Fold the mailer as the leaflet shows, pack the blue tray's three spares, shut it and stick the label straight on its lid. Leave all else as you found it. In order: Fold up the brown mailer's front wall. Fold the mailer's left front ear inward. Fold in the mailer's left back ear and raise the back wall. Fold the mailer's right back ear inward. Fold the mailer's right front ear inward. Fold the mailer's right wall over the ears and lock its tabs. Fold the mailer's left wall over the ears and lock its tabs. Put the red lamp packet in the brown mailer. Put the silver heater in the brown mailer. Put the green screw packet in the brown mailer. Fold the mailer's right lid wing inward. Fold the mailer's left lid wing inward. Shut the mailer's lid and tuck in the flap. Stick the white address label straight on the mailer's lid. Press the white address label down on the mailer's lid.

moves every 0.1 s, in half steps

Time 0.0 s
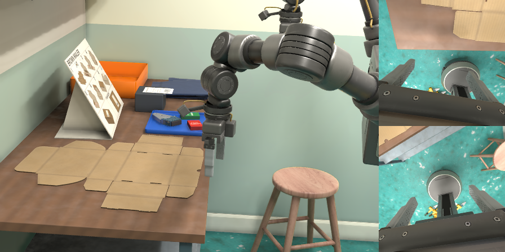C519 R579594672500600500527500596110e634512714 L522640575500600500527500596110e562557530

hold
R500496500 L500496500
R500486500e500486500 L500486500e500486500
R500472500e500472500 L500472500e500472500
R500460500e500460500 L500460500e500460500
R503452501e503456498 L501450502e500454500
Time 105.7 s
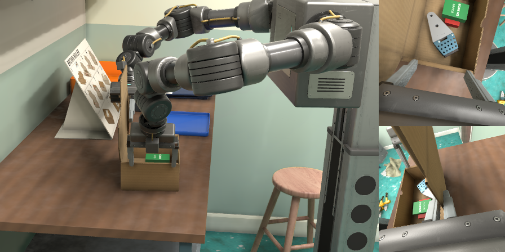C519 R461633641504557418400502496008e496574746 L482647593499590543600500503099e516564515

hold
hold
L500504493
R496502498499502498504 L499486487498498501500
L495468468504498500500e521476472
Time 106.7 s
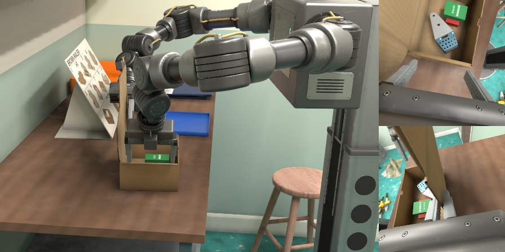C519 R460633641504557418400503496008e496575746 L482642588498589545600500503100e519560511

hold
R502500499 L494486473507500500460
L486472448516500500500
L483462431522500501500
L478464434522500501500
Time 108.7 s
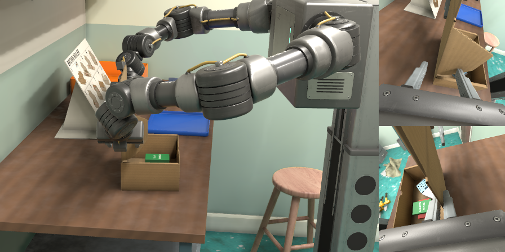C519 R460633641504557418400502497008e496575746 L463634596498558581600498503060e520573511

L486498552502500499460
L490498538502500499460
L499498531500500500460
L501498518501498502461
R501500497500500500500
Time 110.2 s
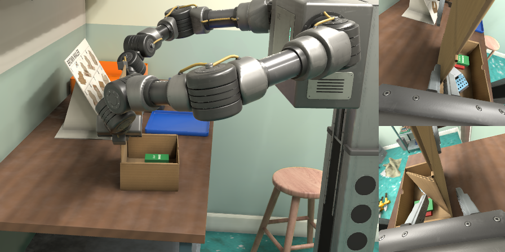C519 R462633642503557418400502497064e496575748 L461633605498557582600498503008e516575516

R514498540
R503484556504502502500
R485462566509502504500
R469436557516500504508
R457416529525500507500
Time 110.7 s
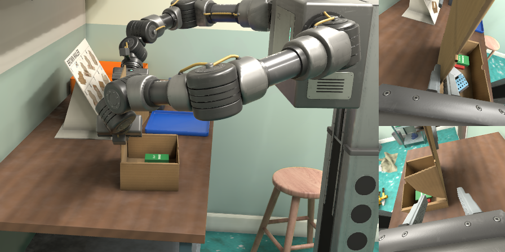C519 R459624656501563423400498498064e501568756 L461633605498557582600498503008e517575516

R449404504530500508500e472396459
R444396495531502510500e472386444
R446398494531502510500
R448400493531502510500
R458414471534502510500
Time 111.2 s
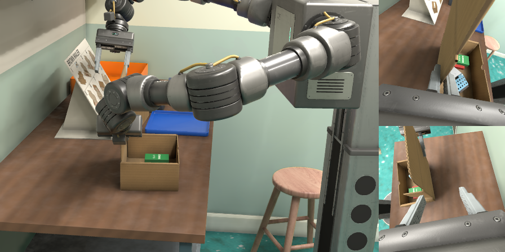C519 R445599655494581442400491498072e495541743 L461633605498557582600498503008e516575516

R473438437535504512500
R490464407535504512500
R501480393535504512500
R513490395532504511500e502450351
R524496410527504510500e512460373
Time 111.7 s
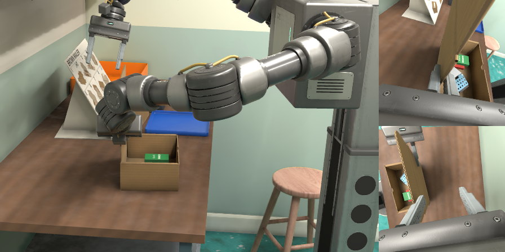C519 R445591632483593468402482497072e492524709 L461633605498557582600498503008e516575516

R541504439517504506500
R560512472508502502500
R570528497502500492500
R565546504499500482500
R550566503499500475500
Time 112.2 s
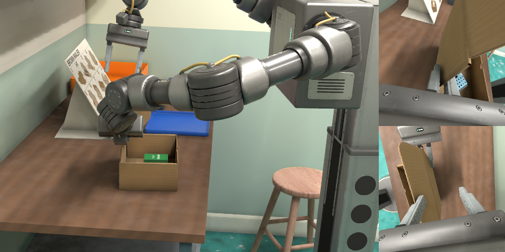C519 R459597627488596473401487498072e492523701 L462633605498558582600499503009e517575516

R535580501501500474500
R519580501501500478500
R507568500
R500544500500500496500
hold
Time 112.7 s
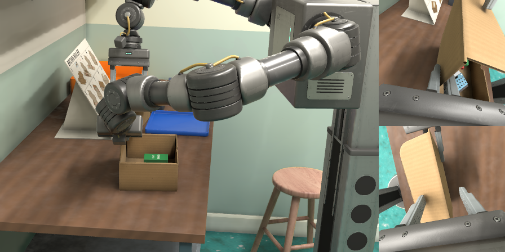C519 R463611627501597474400500498072e488534700 L462633605498557582600499503009e517575516

R500510500
hold
hold
hold
L498500501499498498521
hold
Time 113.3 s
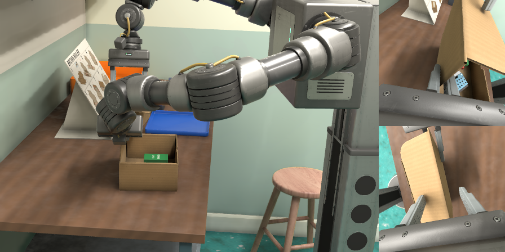C519 R463611627500597474400500498072e488534700 L462633605498557582600499503009e516575516

hold
R497504499
hold
hold
L500500500502500499534
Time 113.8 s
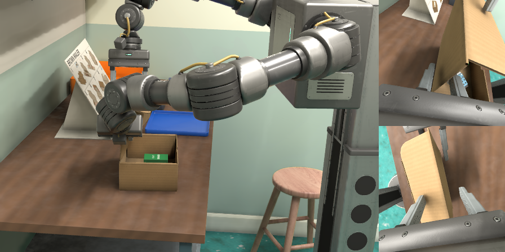C519 R463611627501597475400500497072e488534700 L462633605498558582600498503037e516575516

L507500492
L512500481501500502500
L516498468499500503500
L514496457
L516498440494500501500e525474467
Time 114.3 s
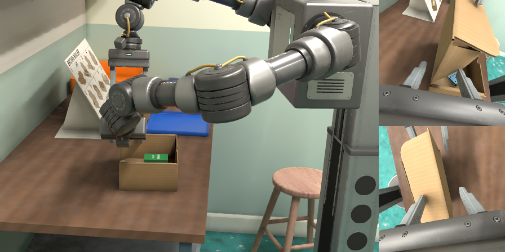C519 R463611627501597474400500497072e488534700 L464633599498557582600499503064e520575511

L521502432484502500536e524464470
L530510448474502499500e516462479
L540518470467500498500
L544524488461500500500
L545526495461500500500
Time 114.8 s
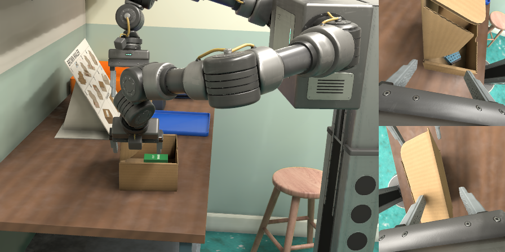C519 R463611627501597475400500497072e488534700 L474636589498577564600500503100e524566506

L545532506461502500500
L541536515462500499500
L532532523471500498500
L522528522480500498500
L512516514
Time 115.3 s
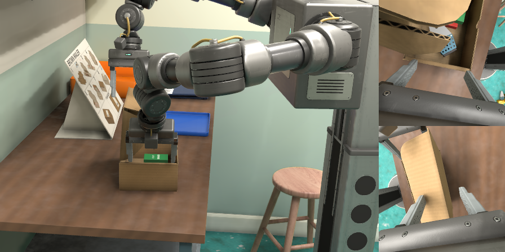C519 R463611627501597474400500497072e488534700 L482644593499590543600500503100e517564513

L505506504496500500500
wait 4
L498500501
hold
L498500501
hold
hold
L498512501
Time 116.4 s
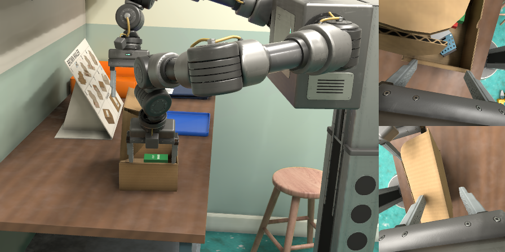C519 R463611627501597474400500497072e488534700 L482644593498591542600500503100e516564515

R500506500 L497522499502500499500
R512514500e500500507 L497528499
R526524501498498501500 L496524498
R547536501500498507500 L498522497
R559552503499498514500
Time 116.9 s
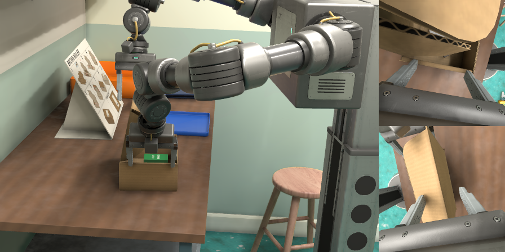C519 R469615627499597474400498497072e488535702 L482647593498590544600500503099e516566515

R561564502500498523500
R558572501498500529500
R549578501498500533500
R539580500499500531500
R526574501500500521500
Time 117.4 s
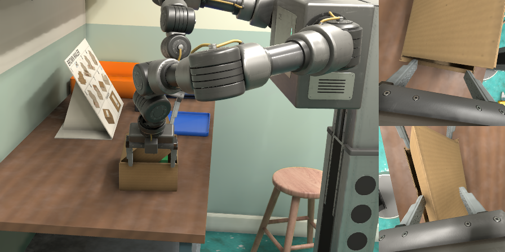C519 R483631627476593473403474497072e486544701 L482647593498590544600500503099e516566514

R516564500501500509500e496536477
R510548501500500493500e496530498
R509532499502500476500 L497522499
R507522500502500464500
R504518500502500460500
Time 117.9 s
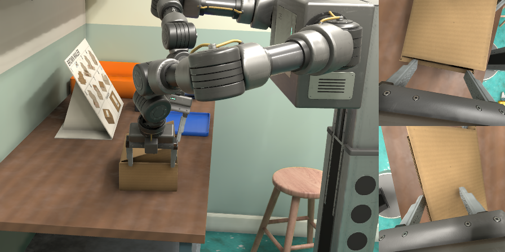C519 R488642627485595474401484497072e485552700 L482647593498590544600500503099e516566515

R503520501500500461500
R502522499502500467500
R500522500500500477500
R498518501501500486500
R497512499
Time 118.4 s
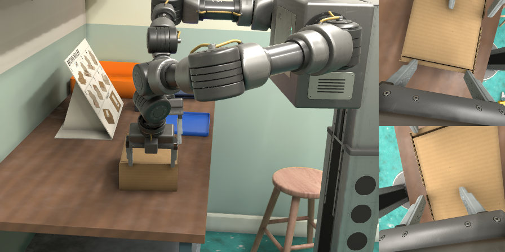C519 R489646628508596474400507497072e485558703 L482647593498590544600500503099e516566514

hold
hold
R498492504
R497476511
R490462538501500502500
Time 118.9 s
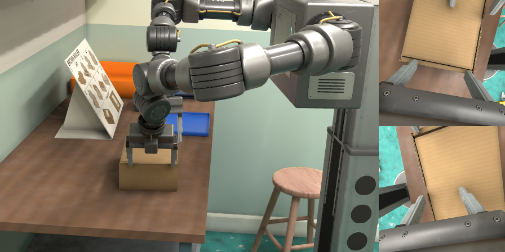C519 R489644628508596475400508497072e485556704 L482647593498590544600500503099e516566514

R482460568501498506466e506456561
R478470594502498508500
R475482605503498510500 L498520497
R474490610504498511500 L498508497
R472490611504498511500 L497496502
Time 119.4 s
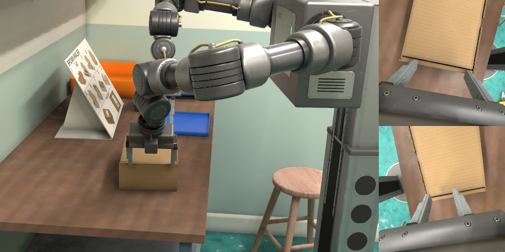C519 R485637651501597477400500495038e487549724 L482647593498590544600500503099e516566514

R473488608504498511500e531476593 L491480521499500498500
R477488608505498513500 L490468543504500500500
R481488610505498513500 L490478554507500500500e477492527
R482488612505498513500 L491496552507500500500
R485490610504498514500 L493516532
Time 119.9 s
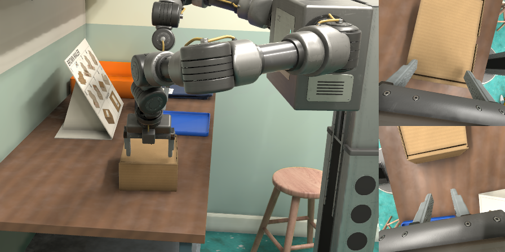C519 R479634679490598480401489493038e497545749 L480643602499588547600500503100e512564520

R488492611502498515500e562496598 L496524514
R495498611502500515500 L499528503
R501498610501502518500 L501522502
R508502613500502521500 L503524501
R509504611499502522500
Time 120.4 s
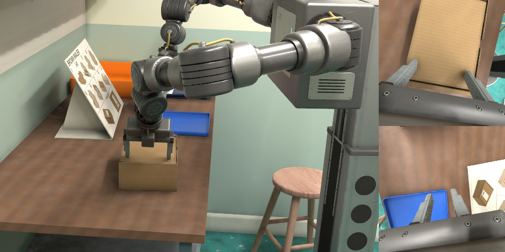C519 R479632707475595481404474493038e516547774 L479646604496588548600503503100e512567521

R515508609498502520500
R519510609499504522500
R524510609497504523500
R524510609497504523500
R524508609497504523500
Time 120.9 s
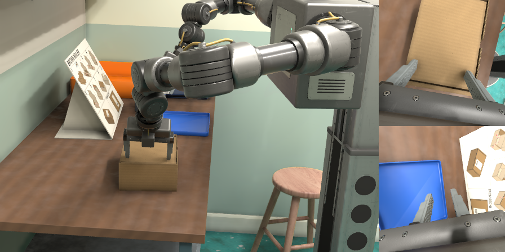C519 R484634735457588479411455496038e552559795 L479646604496588548600503503100e512567521

R525510611497504523500
R524510609498504524500e659540515
R524510609498502524500
R523508607495502524500
R525510611497504523500
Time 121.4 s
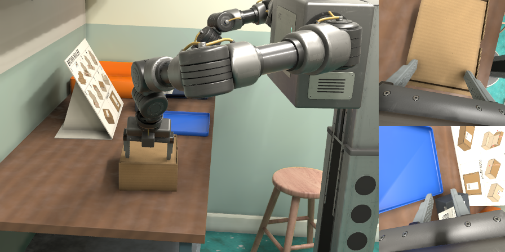C519 R491636763439577478422438500038e590568798 L479646604496588548600503503100e512567521

R524510606497504523500e599530480
R522510598497504523500e580528479
R516508576498502517500e553522483
R509506552500502512500
R501502525
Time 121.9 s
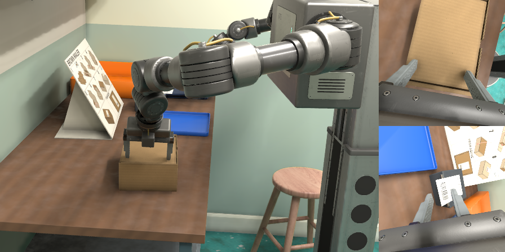C519 R497638784427565479433426504038e607574794 L479646604496588548600503503100e512567521

hold
hold
hold
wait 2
R492502498
hold
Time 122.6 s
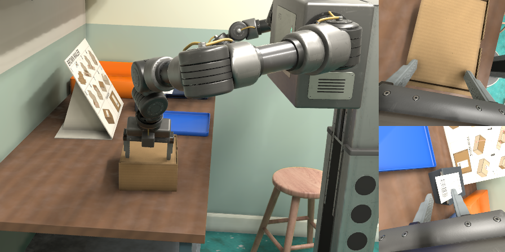C519 R497638785426564479434425504038e607574794 L479646604496588548600503503100e512567521

R493502500
hold
hold
R495504499
R490512499500500507500
R484520500501500518500
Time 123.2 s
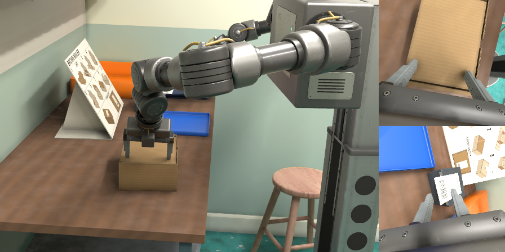C519 R496639785424562479436423504038e607574794 L479646604496588548600503503100e512567521

R480530502502500527500
R475534501501498530500
R469530502500500523500
R466520501501500513500
R468512500501500506500
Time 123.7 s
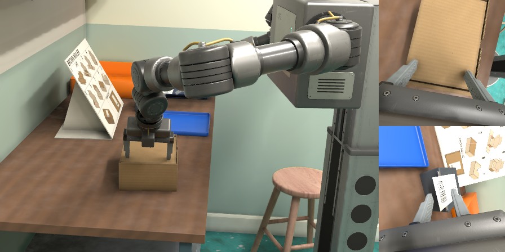C519 R489645786414547479452413503038e605584792 L479646604496588548600503503100e512567521

R472508500500500504500e484516500
R482504501e492516498
Re497506499
hold
R497502499500500500462
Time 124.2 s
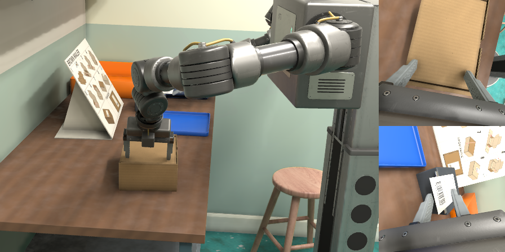C519 R487646786413545479453412503038e603586792 L479646604496588548600503503100e512567521

hold
hold
hold
hold
hold
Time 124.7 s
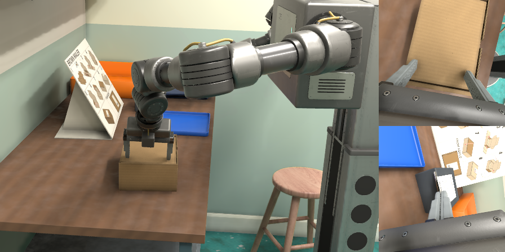C519 R487645786413544479454411503000e603586792 L479646604496588548600503503100e511567521

hold
R496508500
R496506500
R496504500
R495502499
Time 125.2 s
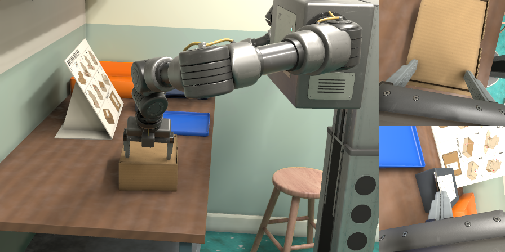C519 R487645786413545479454411503000e603586792 L479646604496588548600503503100e512567521

hold
R495502499
hold
hold
R495488499500500493500
R492470498500500484500
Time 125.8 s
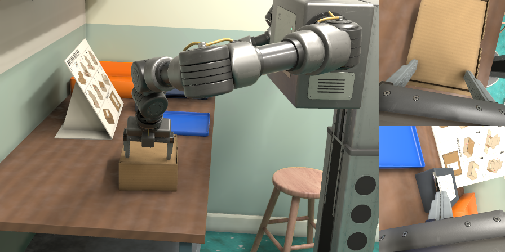C519 R487643786415548479451413503000e603584793 L479646604496588548600503503100e512567521

R490452494499500478500
R491442489497500471500
R490422475499500466500e470450515
R490414459499498462500e453456515
R486422436500498463500
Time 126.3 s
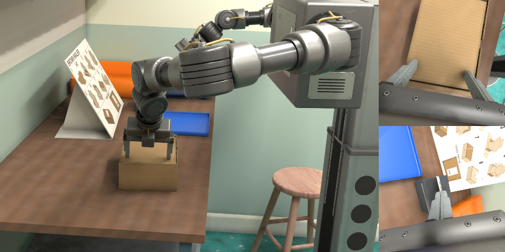C519 R485625780430568478429429504000e596572797 L479646604496588548600503503100e512567521

R483440415499498466500
R480464398499498470500
R478482390500496477500
R476494387500496479500
R476496387499496482500
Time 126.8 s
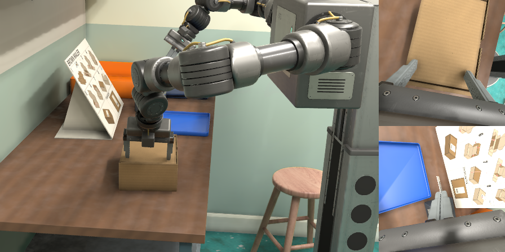C519 R481618754447581476416446503000e574562799 L479646604496588548600503503100e512567521

R475498385499496482500
R476496387499496482500
R476496387499496482500e378460464
R477496384499496482500e376454454
R476498387500496484500
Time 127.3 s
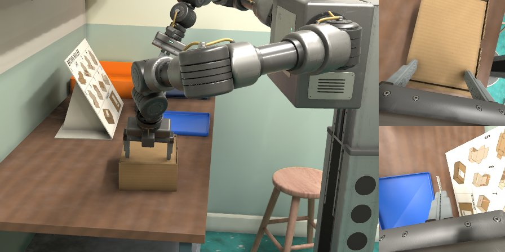C519 R476616725461588474409459500000e543552791 L479646604496588548600503503100e512567521

R479498387501496486500
R482500385500496488500
R485500386499496491500
R489502386e410472420
R494504386e416474415
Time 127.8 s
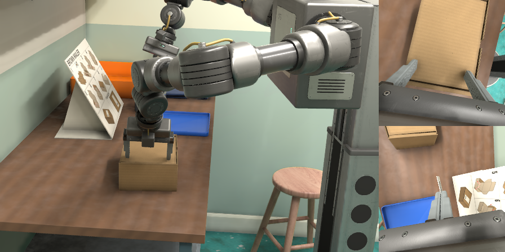C519 R473616696468591474406466497000e516544773 L479646604496588548600503503100e512567521

R497506384499500503500e420480410
R501506386499498505500e427488406
R504508387499498510500e431490397
R507510385498500513500e435488383
R508510387499500514500
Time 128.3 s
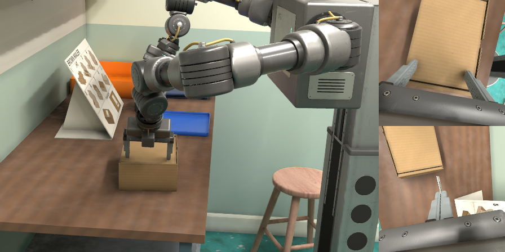C519 R474618667461588473409459497000e497540747 L479646604496588548600503503100e512567521

R508510387499500514500
R508510387499500514500
R508510387499500514500
R509510388499500514500e486476348
R509510396498500513500e502466356
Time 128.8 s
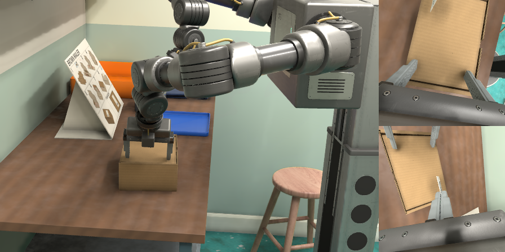C519 R477620638450582473415448498000e487538710 L479646604496588548600503503100e512567521

R506506418499500510500e508476387
R501504446500500507500e506494430
R498504476
hold
hold
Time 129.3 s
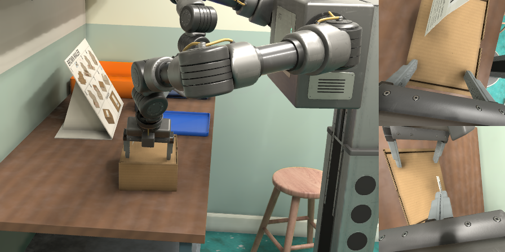C519 R478620628447580472417444498000e489535693 L479646604496588548600503503100e512567521

hold
hold
R498516501501500502500
R500530500500500504500
R512542500500500504500
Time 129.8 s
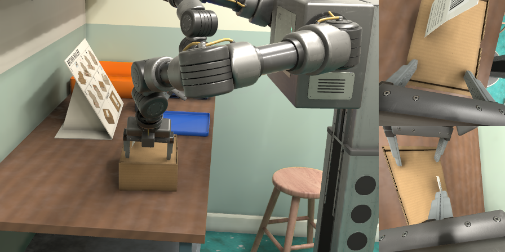C519 R479624628445579472418442498000e488537692 L479646604496588548600503503100e512567521

R521546500e504516459
R528548500e506508455
R526548501501500497500e504514463
R523546503501500495500e500522477
R515540503500500493500
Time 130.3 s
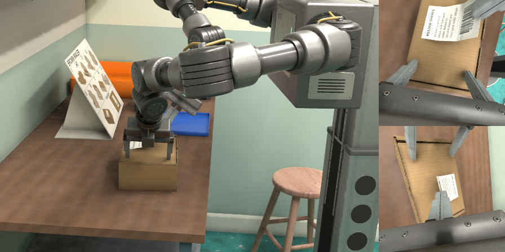C519 R485635629446580473418443497000e489542683 L479646604496588548600503503100e512567521

R507534500
R503530501
R500526500499500498500
R500522500
R498514501501500497500
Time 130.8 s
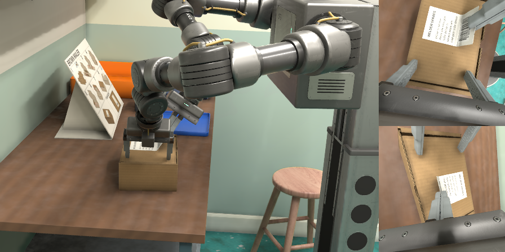C519 R487642629448581472416445498000e488548683 L479646604496588548600503503100e512567521

hold
hold
R497504499500500500522
hold
hold
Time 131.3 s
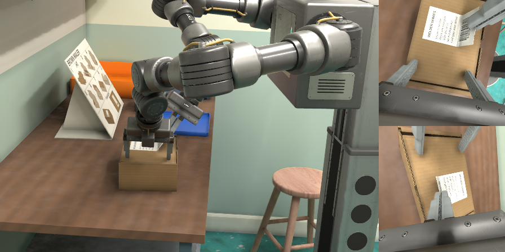C519 R487642629448581472416445498010e488548683 L479646604496588548600503503100e512567521

hold
hold
hold
hold
hold
R498502501
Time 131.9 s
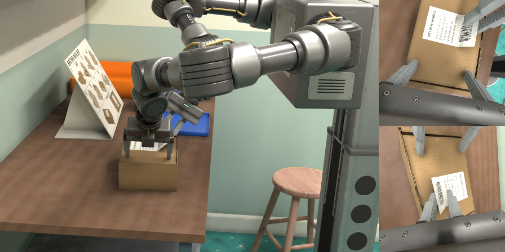C519 R487642629448581472416445498022e488549683 L479646604496588548600503503100e512567521

R505502501
R514500504
R521496504501500495500
R519488505501500490500
R504476502502500480500
